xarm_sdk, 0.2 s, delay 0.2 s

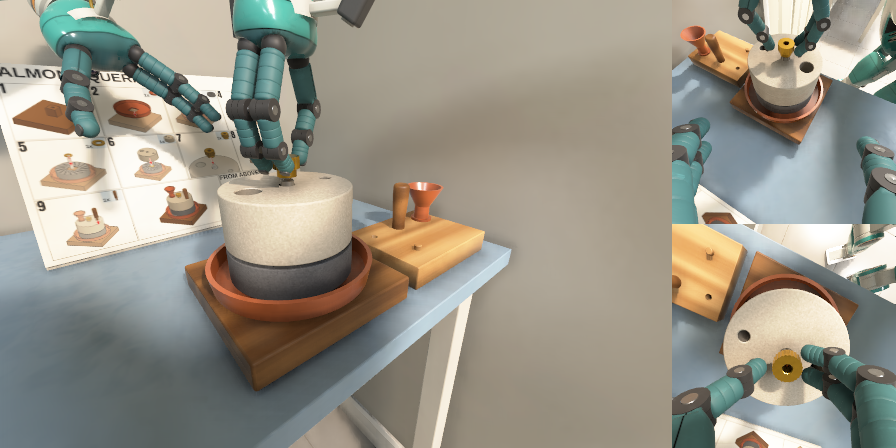R 479 101 963, 0 0 -100, -97 24 0, 30, tips 0 -24 145, 12 23 146, -12 23 147. L 519 267 994, -17 -65 -74, -97 26 -1, 126, tips 0 76 146, 12 -74 147, -12 -75 146. Base. Head 8 22. Camera 195 13 1006, 92 13 -37, 14 -99 0
right.set_servo_cartesian([479.4, 101.3, 963.4, 179.8, 0.2, -103.8])
right.set_gripper_position(205)
right.move_thumb(0.0, -24.3, 145.4)
right.move_index(11.5, 23.0, 146.4)
right.move_middle(-11.5, 23.5, 146.7)
left.set_servo_cartesian([518.9, 267.1, 993.6, -179.6, -42.4, -105.3])
left.set_gripper_position(850)
left.move_thumb(0.0, 75.6, 145.6)
left.move_index(11.5, -74.0, 146.7)
left.move_middle(-11.5, -74.5, 146.2)
base.move(0.0, 0.0, 0.0)
head.move(7.9, 21.9)

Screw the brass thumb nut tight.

right.set_servo_cartesian([479.1, 102.7, 963.3, 180.2, 0.2, -52.2])
right.set_gripper_position(207)
right.move_thumb(0.0, -24.0, 145.4)
right.move_index(11.5, 22.4, 146.3)
right.move_middle(-11.5, 23.6, 146.6)
left.set_servo_cartesian([518.9, 267.2, 993.7, -179.5, -42.3, -105.3])
left.set_gripper_position(846)
left.move_thumb(0.0, 75.8, 145.7)
left.move_index(11.5, -73.9, 146.8)
left.move_middle(-11.5, -74.4, 146.3)
base.move(0.1, 0.0, 0.0)
